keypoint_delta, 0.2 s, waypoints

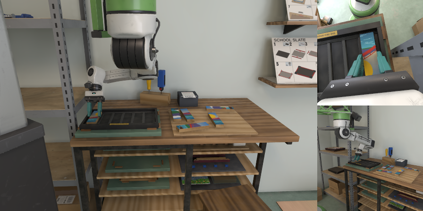R -334 428 1065, 2 84 -54, -100 0 -4, 41. Base. Camera 1335, 0 34 94, 100 0 0

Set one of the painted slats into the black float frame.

R500500500514501501486501500 B500500500
